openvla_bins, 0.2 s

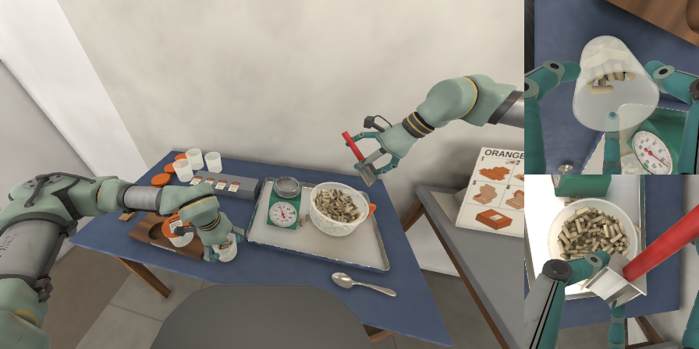R 299 -33 533, -37 50 78, 68 -42 60, 88, tips 0 -11 147, 67 40 145, -53 42 145. L -120 211 549, 7 65 76, -60 -58 55, 71, tips 0 45 147, 37 -21 147, -38 -21 146. Base. Head 0 40. Camera 1369, 0 -76 -65

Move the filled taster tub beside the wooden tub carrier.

128 128 128 128 128 128 132 128 128 128 128 128 128 128 128 128 128 128 128 128 128 128 139 128 136 129 137 123 129 120 123 129 128 128 128 128 128
